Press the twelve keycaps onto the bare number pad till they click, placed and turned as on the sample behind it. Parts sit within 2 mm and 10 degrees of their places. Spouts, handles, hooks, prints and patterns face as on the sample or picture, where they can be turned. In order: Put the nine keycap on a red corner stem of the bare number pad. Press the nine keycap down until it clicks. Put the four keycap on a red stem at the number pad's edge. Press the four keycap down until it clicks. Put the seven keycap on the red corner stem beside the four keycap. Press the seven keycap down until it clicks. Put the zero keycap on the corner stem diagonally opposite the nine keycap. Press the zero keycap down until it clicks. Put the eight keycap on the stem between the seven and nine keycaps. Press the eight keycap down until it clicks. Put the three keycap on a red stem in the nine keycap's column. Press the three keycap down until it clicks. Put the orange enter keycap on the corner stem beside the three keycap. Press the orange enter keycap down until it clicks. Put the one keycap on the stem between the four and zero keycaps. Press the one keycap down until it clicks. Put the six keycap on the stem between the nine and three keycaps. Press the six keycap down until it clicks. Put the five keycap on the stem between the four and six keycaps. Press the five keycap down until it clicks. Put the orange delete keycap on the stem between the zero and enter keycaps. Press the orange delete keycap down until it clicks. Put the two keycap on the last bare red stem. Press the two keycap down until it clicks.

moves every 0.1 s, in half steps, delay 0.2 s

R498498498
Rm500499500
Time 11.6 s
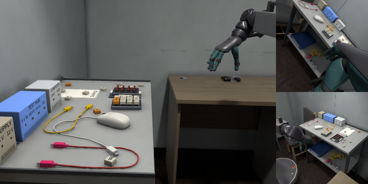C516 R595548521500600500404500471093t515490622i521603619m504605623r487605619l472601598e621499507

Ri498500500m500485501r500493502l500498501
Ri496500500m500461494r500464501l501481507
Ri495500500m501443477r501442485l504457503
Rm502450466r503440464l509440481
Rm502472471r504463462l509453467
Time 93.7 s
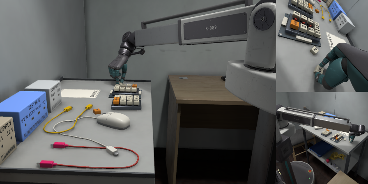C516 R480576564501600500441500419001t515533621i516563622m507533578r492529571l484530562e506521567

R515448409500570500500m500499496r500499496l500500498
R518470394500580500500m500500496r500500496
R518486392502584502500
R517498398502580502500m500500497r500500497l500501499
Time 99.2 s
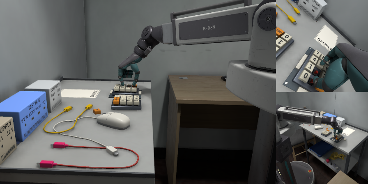C516 R492568528508600500401508507018t515522622i515573622m506536587r491531578l482532570e531512511

R498490500
R502492502i499498500
R506496504i499496500
R504502502
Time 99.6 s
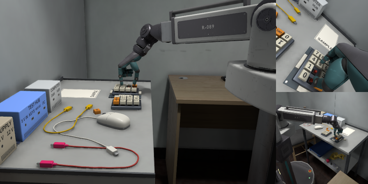C516 R492567528510599500401510506020t515522622i516577623m506536587r491531578l482532570e530510511

R500508500i500498500
R500512498
R500514498
R500518498
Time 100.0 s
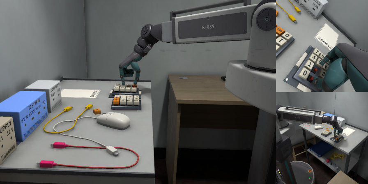C516 R493568529511599500401511506019t515522622i515574623m506536587r491531578l482532570e531511511

R498522500i500499500
R500524500
hold
hold
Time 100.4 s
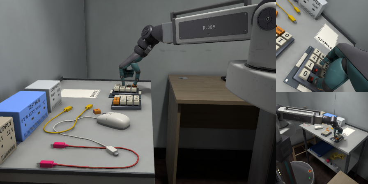C516 R493568529509600500401509507018t515522622i515572623m506536587r491531578l482532570e531511511

R491496481500494496500t500499500i501502499
R479474455500488500500
R462466421500480502500i500502500
R452474393500472504500
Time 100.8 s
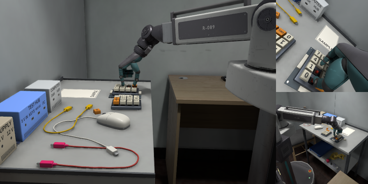C516 R491566525508600500400508502019t515521622i515573622m506536587r491531578l482532570e531510508

R445488376498468504500
R442496372498466504500i500499500
R440500370498466504500
R440504370496466506500
